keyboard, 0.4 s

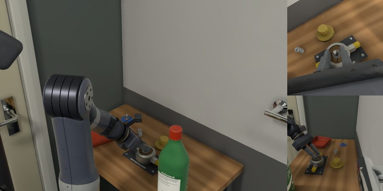R 9 743 960, 61 70 37, 52 0 -86, 28. Camera 809, 0 48 88, 100 -1 0

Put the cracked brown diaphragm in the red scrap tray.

> d4 f7 w3
